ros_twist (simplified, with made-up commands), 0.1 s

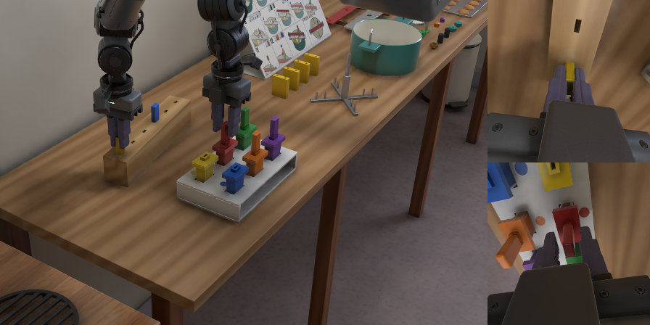R 336 64 136, 0 0 -100, 100 -7 0, 30. L 534 188 100, 0 -1 -100, -99 -11 0, 11. Base. Camera -379 1350 969, 39 -75 -53, -88 -48 4

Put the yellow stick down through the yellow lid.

right_twist: {linear: {x: 0.000, y: 0.000, z: 0.000}, angular: {x: 0.00, y: 0.00, z: 0.00}}
right_gripper: {position: 0.030}
left_twist: {linear: {x: -0.001, y: 0.002, z: 0.017}, angular: {x: 0.00, y: 0.00, z: 0.00}}
left_gripper: {position: 0.000}
cmd_vel: {linear: {x: 0.000, y: 0.000}, angular: {z: 0.00}}
